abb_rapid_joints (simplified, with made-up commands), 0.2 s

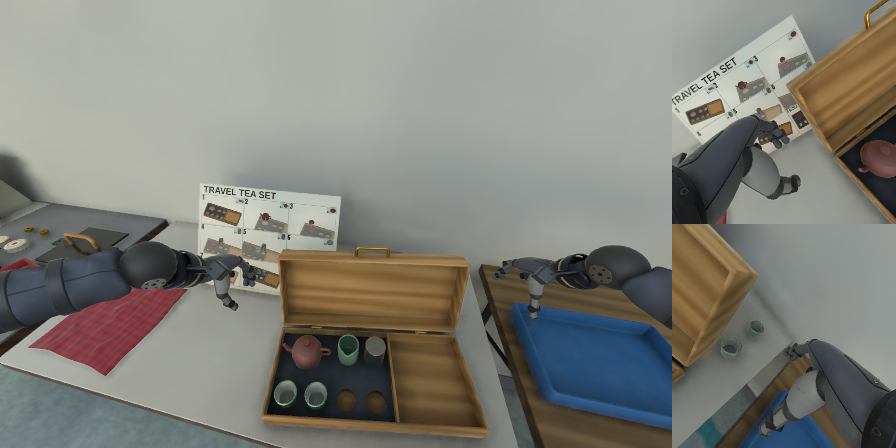R joints 50 73 -54 98 70 -53 15, 557 -409 140, 0 0 -100, 98 17 0, 96, tips 15 -12 123, 23 106 124, 6 106 125, -10 40 66, -21 39 60. L joints 90 72 -100 123 60 -48 56, 500 241 172, 0 -18 -98, -99 16 -3, 50, tips 15 -14 124, 24 -79 125, 7 -79 125, -10 -41 66, -21 -39 60. Torso joints 709. Base. Camera 138 5 636, 81 4 -59, 5 -100 0
T_ROB_R: MoveAbsJ [49.9,73.4,-54.2,98.2,70.2,-52.5,14.5], v10, fine, tool0;
T_ROB_R: g_MoveTo 96.0;
T_ROB_R: Set_thumb [15.1,-12.3,123.0];
T_ROB_R: Set_index [23.2,105.6,124.3];
T_ROB_R: Set_middle [5.9,106.3,125.3];
T_ROB_R: Set_ring [-10.1,39.9,66.3];
T_ROB_R: Set_little [-21.0,38.8,59.6];
T_ROB_L: MoveAbsJ [89.9,71.9,-99.9,122.5,59.9,-48.2,55.9], v10, fine, tool0;
T_ROB_L: g_MoveTo 49.9;
T_ROB_L: Set_thumb [15.1,-14.3,124.4];
T_ROB_L: Set_index [23.5,-79.2,125.5];
T_ROB_L: Set_middle [6.6,-79.4,124.9];
T_ROB_L: Set_ring [-9.8,-40.5,65.8];
T_ROB_L: Set_little [-21.1,-39.5,59.7];
Set_torso [708.8];
Set_base [0.0,0.0,0.0];

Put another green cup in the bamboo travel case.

T_ROB_R: MoveAbsJ [50.0,73.1,-54.1,97.8,71.1,-52.4,13.7], v10, fine, tool0;
T_ROB_R: Set_thumb [14.9,-12.0,123.1];
T_ROB_R: Set_index [24.2,103.6,125.3];
T_ROB_R: Set_middle [5.9,105.3,125.3];
T_ROB_R: Set_ring [-10.3,40.0,66.7];
T_ROB_R: Set_little [-20.6,38.8,59.3];
T_ROB_L: g_MoveTo 50.0;
T_ROB_L: Set_thumb [15.1,-14.4,124.4];
T_ROB_L: Set_index [23.5,-79.3,125.5];
T_ROB_L: Set_middle [6.5,-79.4,124.9];
T_ROB_L: Set_little [-20.9,-39.5,59.8];
Set_base [0.2,0.0,0.0];
